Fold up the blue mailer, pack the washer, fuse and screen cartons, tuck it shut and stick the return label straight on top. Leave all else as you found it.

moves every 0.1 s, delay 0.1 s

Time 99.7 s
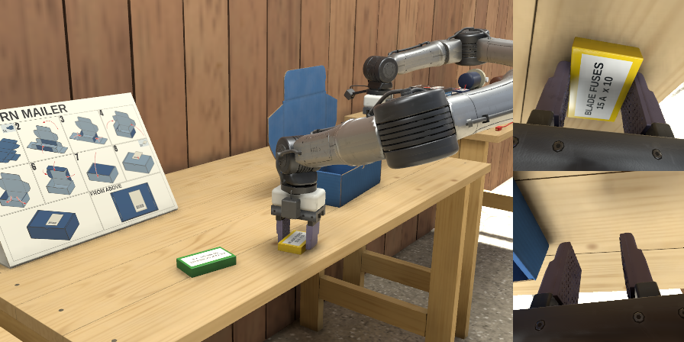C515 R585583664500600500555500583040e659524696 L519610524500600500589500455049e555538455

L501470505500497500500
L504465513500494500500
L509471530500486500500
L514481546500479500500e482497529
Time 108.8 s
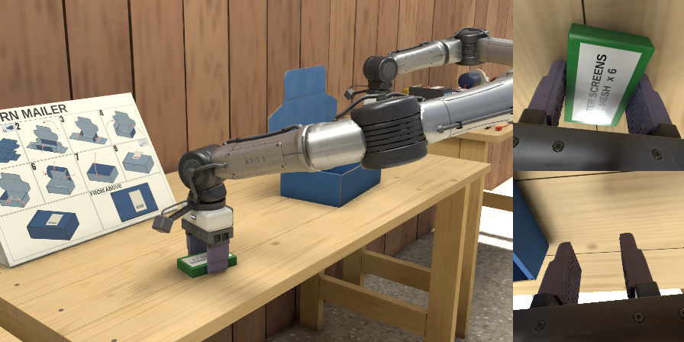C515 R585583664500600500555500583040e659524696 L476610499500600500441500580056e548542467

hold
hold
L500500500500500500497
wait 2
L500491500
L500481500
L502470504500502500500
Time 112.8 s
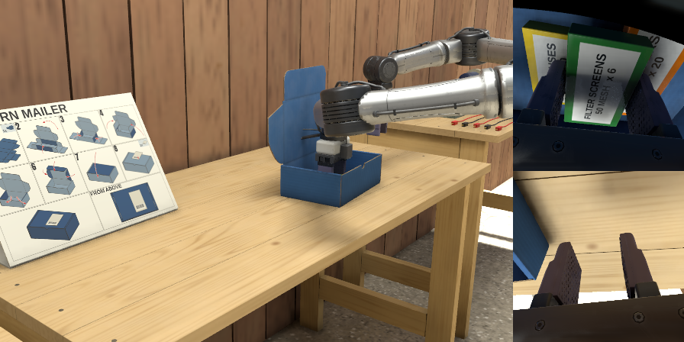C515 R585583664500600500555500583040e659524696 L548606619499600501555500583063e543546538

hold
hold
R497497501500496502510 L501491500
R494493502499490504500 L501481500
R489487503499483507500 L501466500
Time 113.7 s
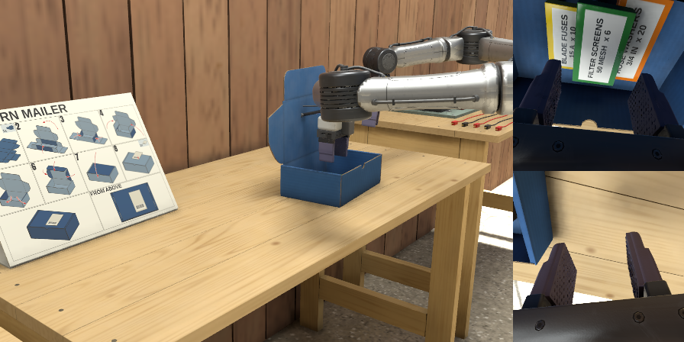C515 R579576665487599495526508596050e661523697 L548588618499600500558500582066e542536537

R484480504498474511500 L496457493500525500500
R484480504498474511500 L496458493499528500500
R484480504498473512500e500500500 L495458492499530500500
R484480504498473512500 L494458492500530500500
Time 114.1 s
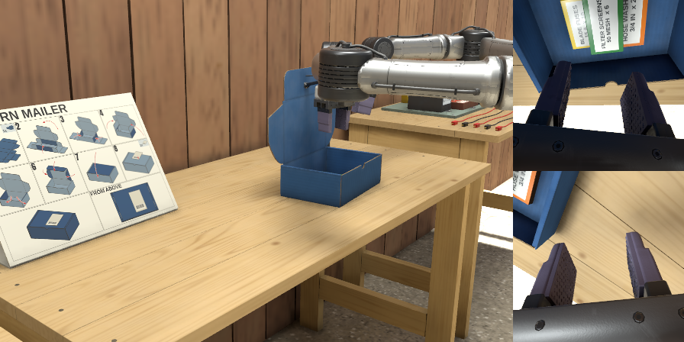C515 R572568666475596484486513598050e662524697 L547569615499600500581500559050e541526534

R484479503498474512500 L494458492500530500500
R484480503498474511500 L495458492499531500500
R485480503499474511500 L495458493499531500500
R485480503499474511500 L494460495500530500500e503478498
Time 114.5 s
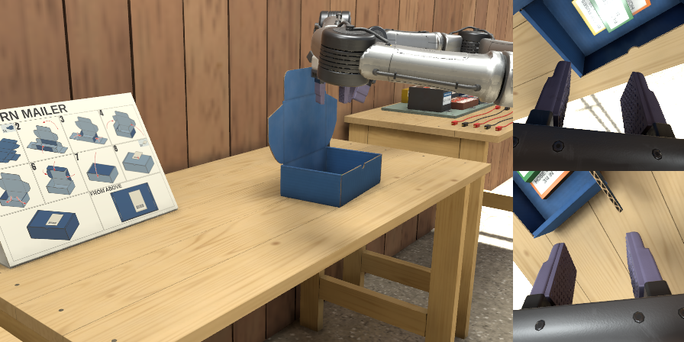C515 R565559668469590470448510585050e660525696 L545551612500600500598500518050e541518531

R486482502498475511500 L491462498500529500500e505473499
R486491499498479509500 L484467507500528500500e508473508
R486502495499485507500 L476475517499526500500e511481520
R486514491500492504500 L469483528499524500500e515490532
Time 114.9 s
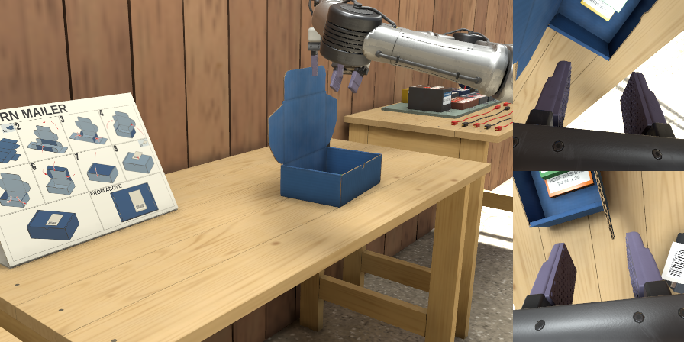C515 R559552668469584456421503561050e654527694 L541535611500600500597500475050e543507532

R487523488500497501500 L467490533500522501500
R488527486 L476504525500515501500
R488527487e491509495 L487519513500508501500
R491522489 L494529504
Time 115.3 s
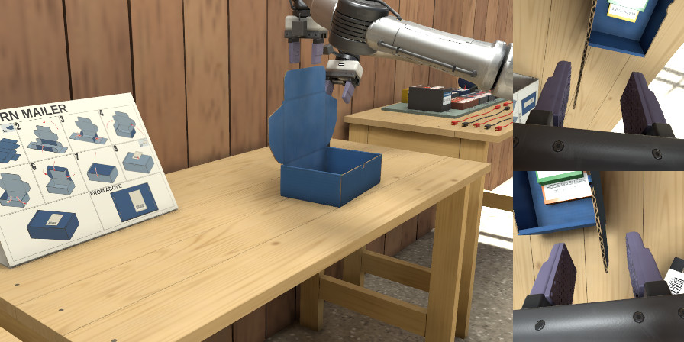C515 R554559664470583453416500554050e649531692 L529530622500600500586500449050e549505546

R494514492500500500460 L498530501
R497506497500500500460 L500524501e494511496
R499502500500500500460 L500518501500500500460e496507497
L500509500500500500460e498502497
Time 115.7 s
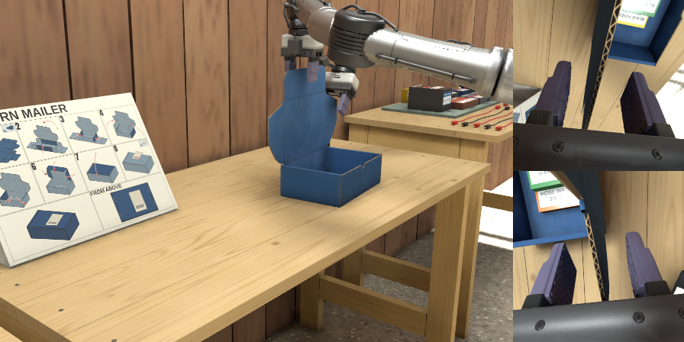C515 R551567660470583453416500554050e646533690 L527542624500600499584500445050e547512546

R500501500500500500460 L500503500500500500460
R500500499500500500463 L500499500500500500460
L500499500500500500463
hold
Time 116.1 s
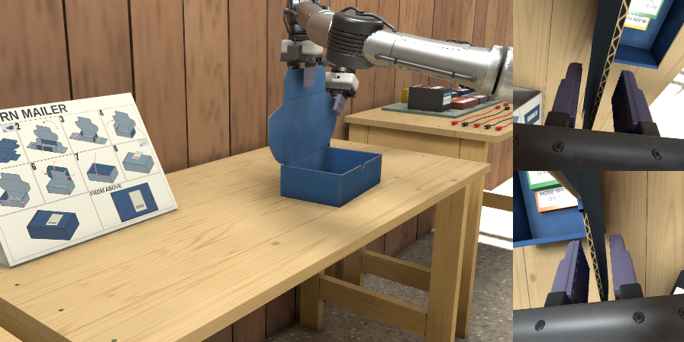C515 R551567660470583453416500554019e646533690 L527544624500600499584500445028e547512546

hold
hold
hold
hold
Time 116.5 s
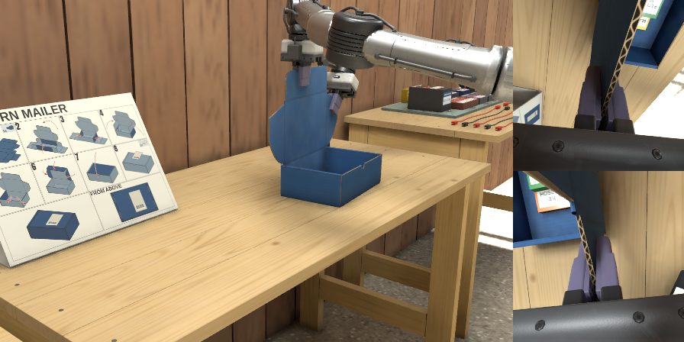C515 R551567660470583453416500554002e646533690 L527544624500600500584500445003e547512546

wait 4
L501500500503499504500
L502500499507499509500
L503501497510499515500
L504502496513500519500
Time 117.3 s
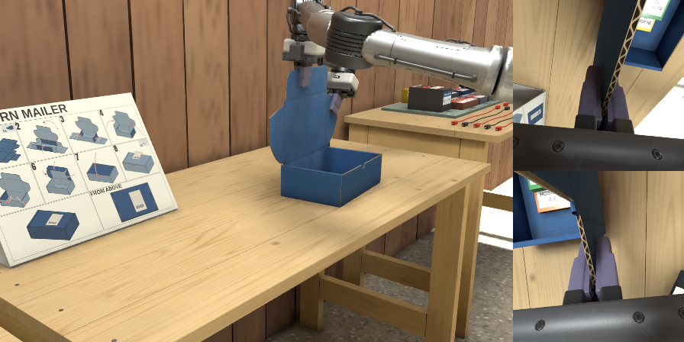C515 R551567660470583453416500555002e646533690 L527544624496600502584505445003e545512542

R500500499500500500500 L505503496516500523500
L505504496518500526500
L505505496519500528500
L505506496519500528500e494503476
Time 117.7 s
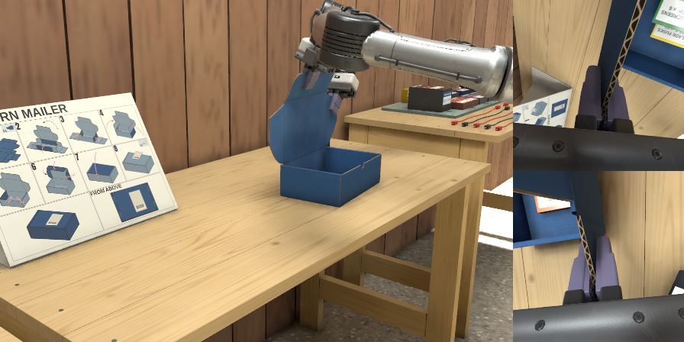C515 R551567660469583454416499555002e646533690 L530545622462589524575545451003e541512529

L504507496519499528500e496505484
L504507497519499527500
L503508498519499527500
L502508498519500527500
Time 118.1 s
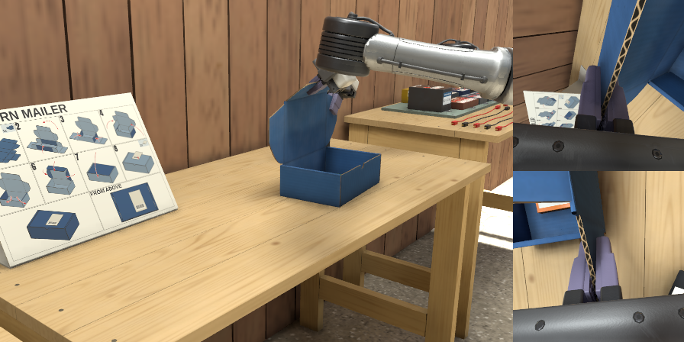C515 R551567660469583454416499555002e646533690 L532547620431557545548582469003e539514522

L501509499519500527500
L500509500518499527500
L499508500517499525500e501525511
Re500498500 L499507501516499523500e502521511
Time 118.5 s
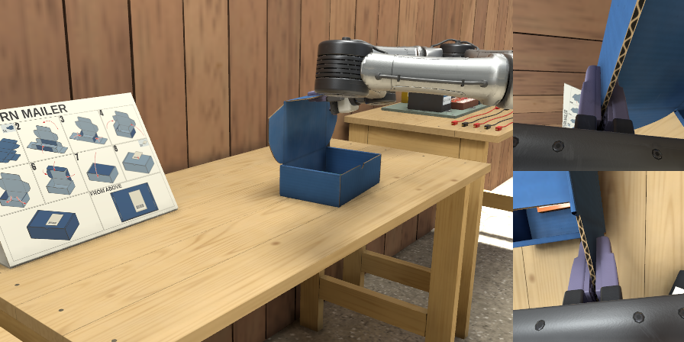C515 R551567660469583454416500555002e646533690 L533550620417512555510599494003e538526522

R500500500e500504500 L499506501513499518500e503518511
L499504501509499514532e502515508
L500502499504499506500e501505504
L502501498500499500500
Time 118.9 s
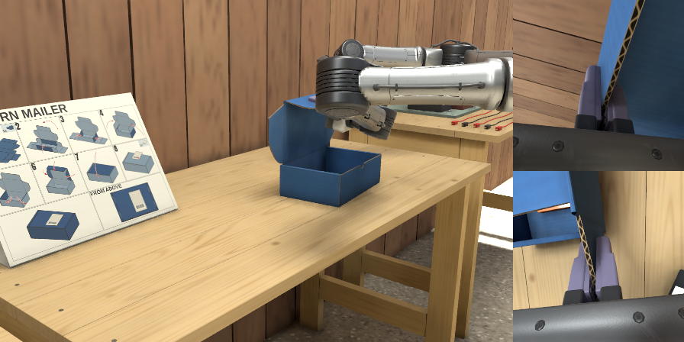C515 R551567660469583454416500555002e646534690 L533553620419479554482598512003e539533525

L506500495498499497500
L512501492498499496500
L520502486497500495500
L523502481495501492522e499497492
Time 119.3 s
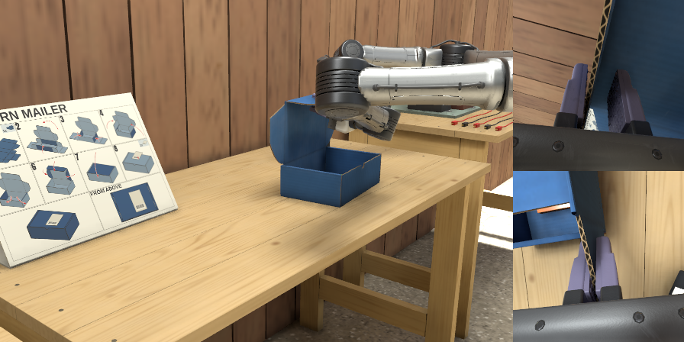C515 R551567660469583454416499554002e646534690 L536553618418481554484598511028e539533525

L514501479493502487500
L501500480492504482500
L489501480492506478500
Re501500500 L483500480491508475500e498481450
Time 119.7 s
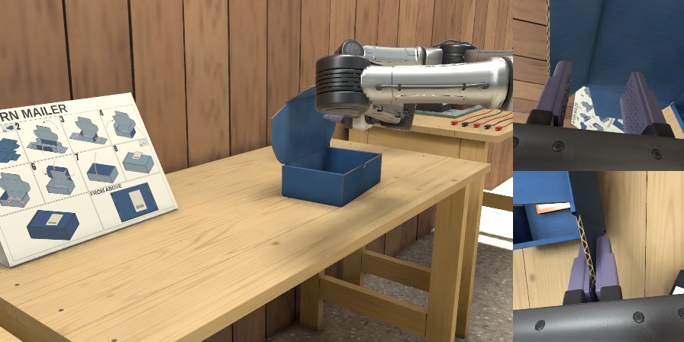C515 R551567660470583453416500555002e646534690 L542553610418501557503600502050e538530517

L481500480491509474500e501477448
L482499479491508473500
L483500479491508473500
L483499480491508474500
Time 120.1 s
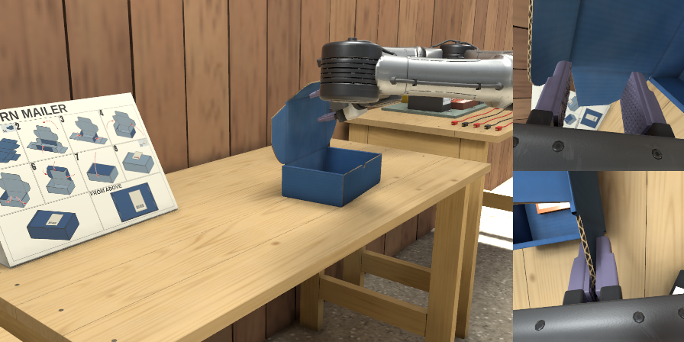C515 R551567660470583453416500555002e646534690 L535554601432537564539591488050e538522496

L481499482490508474500
L480498485490508473500
L478497488491508474500e504494488
L478497490492508474500e501501495
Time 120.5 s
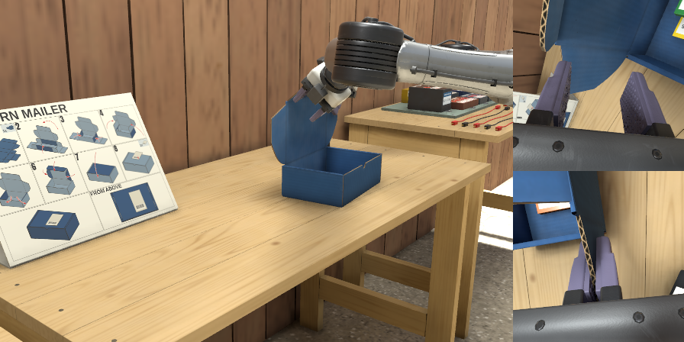C515 R551567660470583453416500555002e646534690 L527553593460566563568568471050e542514483

L476498493491508474500e498502506
L474497496491508474500e495504518
L473497498491509474500
L473496499491509474500
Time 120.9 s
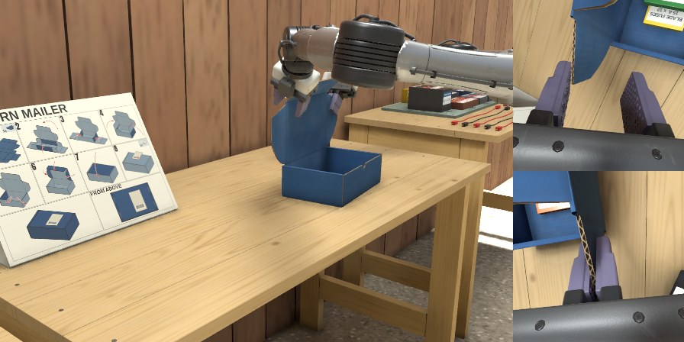C515 R551567660470583453416500555002e646534690 L516552590495582557583535457050e541515485

L479501503493507479500
L487508507495505484500
L497517511497502491500
L504524514
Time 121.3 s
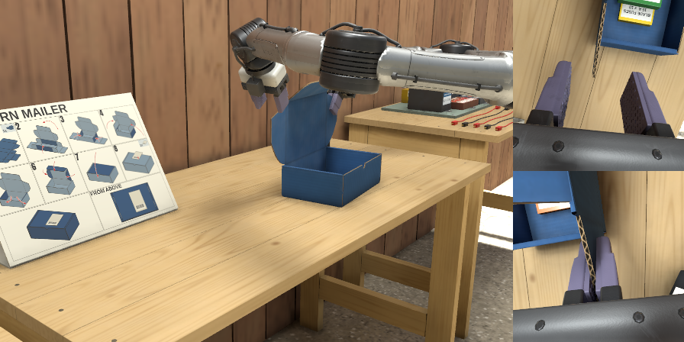C515 R551567660470583453416500555002e646534690 L508552590528583548584503446050e538519499

L508529516499500500500e499510511
L509528516e499507512
L507522513e499506510
L504515509500500500460e500506506
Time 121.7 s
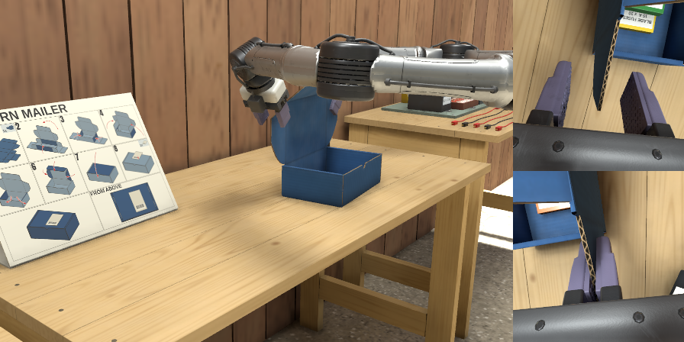C515 R551567660470583453416500555002e646534690 L510563597531583546584500445050e538523505

L502507505500500500460e500503504
L501502502500500500460e500503501
Le500502499
L500500499500499500460
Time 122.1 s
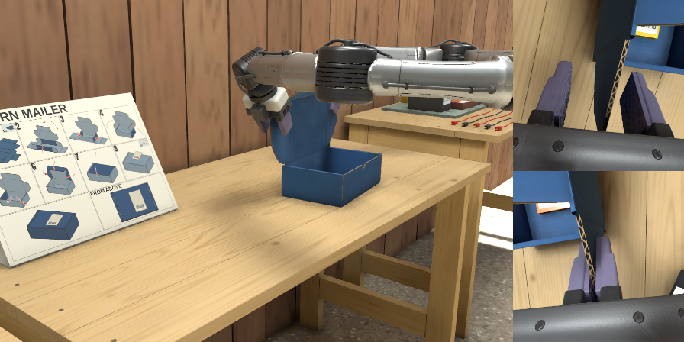C515 R551567660470583453416500555002e646534690 L511567600531583546584500445045e537525507

L499501499500499500465
hold
hold
hold
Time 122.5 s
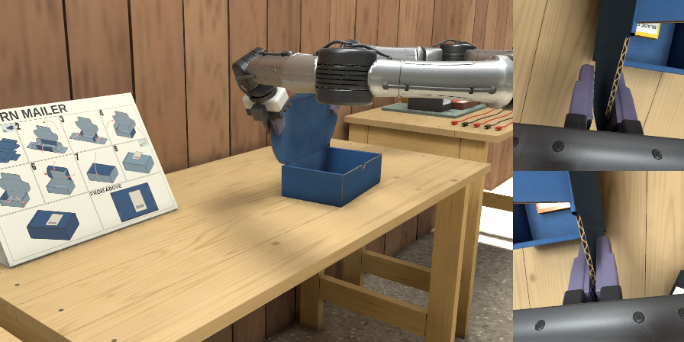C515 R551567660470583453416500555002e646533690 L511567599530583547584499446009e537525507

hold
hold
hold
R501499499500504500500 L501499500500497500500
R502499498500508500500 L502499499500492500500
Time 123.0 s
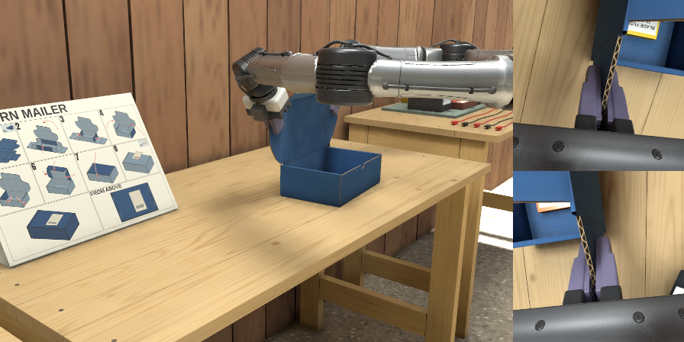C515 R551567660470583453416500555002e646533690 L511567599530583547584500446003e537525507

R503500497500515500500 L504500498500485500500
R504501496500521500500 L506500497500479500500e501490481
R505500494500526500500 L508500497500474500500e502485480
R505500493500530500500 L508500498500470500500
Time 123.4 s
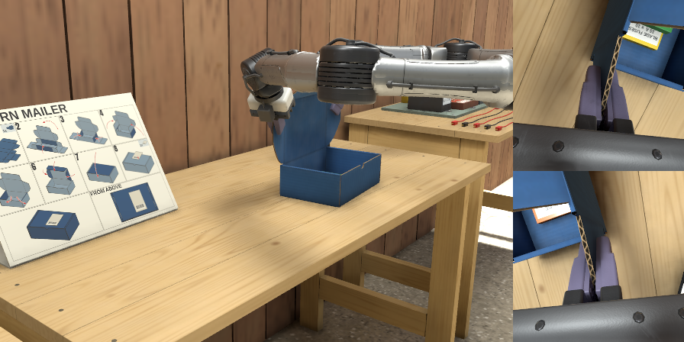C515 R552567659460583461429500571002e651532692 L512567599520583552593500464003e538523501

R504500492500532500500 L508499499500468500500
R503500492500533500500 L509499500500467500500
R502500491500533499500e496485498 L509499501499466499500
R501500491500533499500 L508500502499467499500
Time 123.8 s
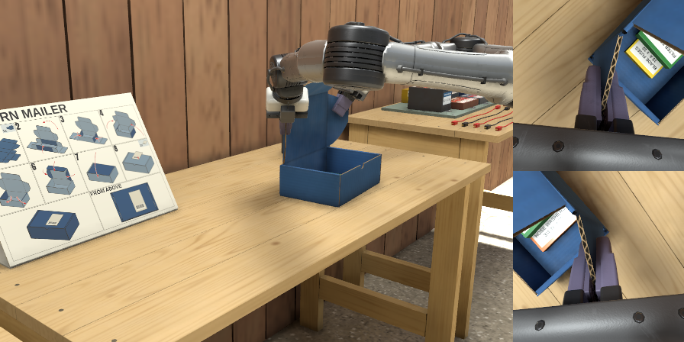C515 R554567656447583482467500595002e655528694 L516567598495583556600500509003e539516494

R499500491500533499500 L508500504499467499500
R498500491500533500500 L508500505500467500500e502483519
R498500491501532501500 L508500505500468501500e502485522
R498501491501531502500 L507501505501469501500
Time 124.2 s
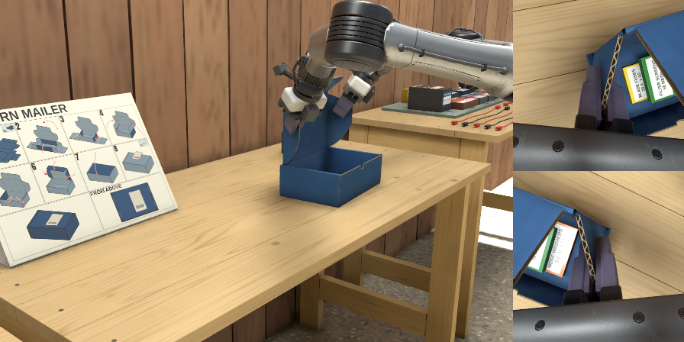C515 R555567652445583508515500599002e649524692 L520567599469583547584500555003e540507499

R498502491502529503500 L508502504503471502500
R500503491504528505500 L510502503504474504500
R503504490505521510500 L510504500507480508500
R507507490508514513500e490505494 L512506497510487511500
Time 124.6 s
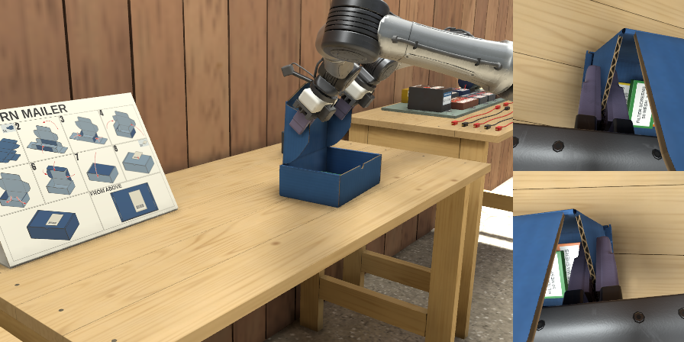C515 R554567648449579533555500583002e640524686 L523567601449579533553500584003e540505508

R512510490511506517500e496509498 L514510493512494516500
R515513490514501520500e499514500 L514513490513499520500
R516517490516498521500e498519499 L515516489514502522500e496515498
R515520490517498522500e495524496 L514519489514502523500e496534503
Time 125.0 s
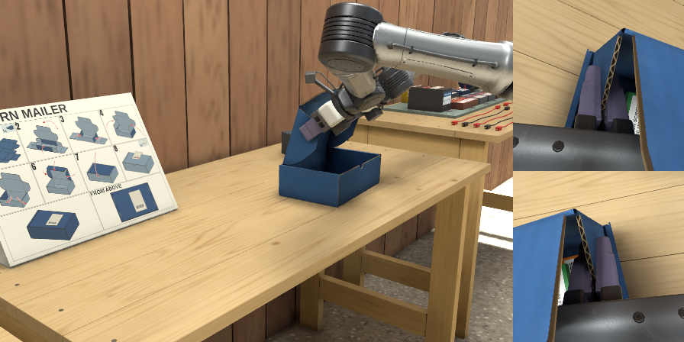C515 R559570645437559550564504577002e638528685 L529571598429559538544495590003e539511509

R514521491517497522500e493526494 L512519491513502524500e494542504
R513522492517497521500e492526492 L511520492513503523500e496553501
R510519494515497517500 L508517494510502519500e500548498
R506515496511498512500 L505513496507501514500e501538496
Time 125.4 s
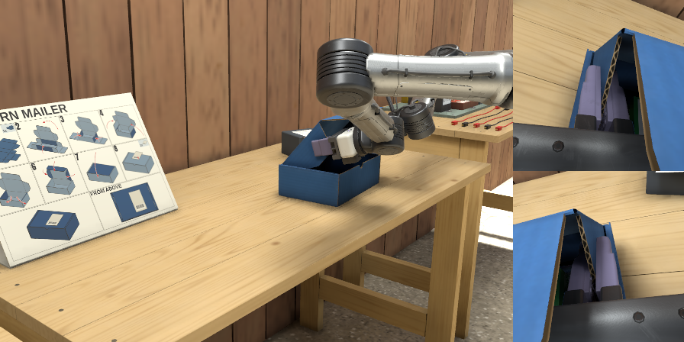C515 R565578641421522557559505580002e635537682 L534579594416522550550494586003e537528510

R502508498506499506500 L502507499503501508500e501520497
hold
R500501500500500500500
hold
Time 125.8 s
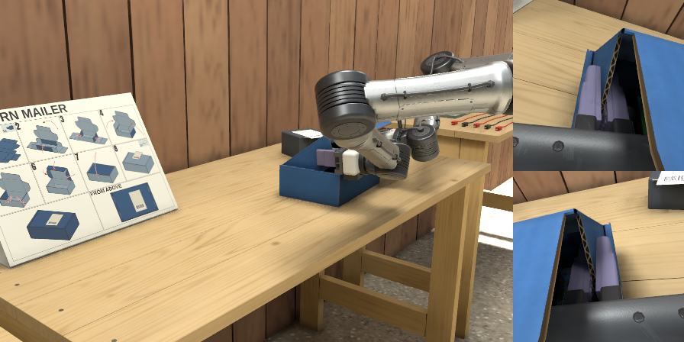C515 R567582640418507557557504582002e634541680 L536583593415507552552495585003e538539508

hold
L499500501499500500528
L500500500498501501500
L505498496498501500500e501505494
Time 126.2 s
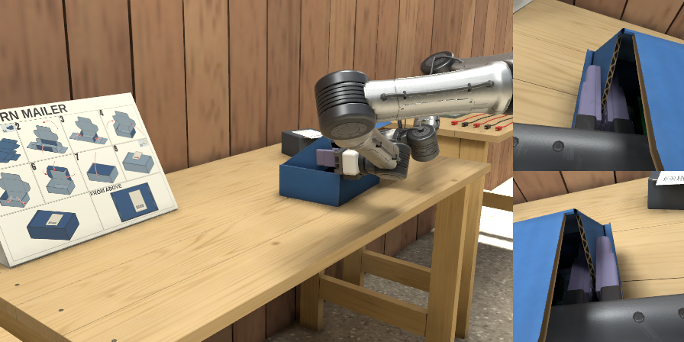C515 R567582640418507557558504582002e634542680 L536582593415507552552495585003e538539509

L513497492e501511489
L524495485498501498500
L528494478497502497500e502509481
L512497475492506496500e501498461
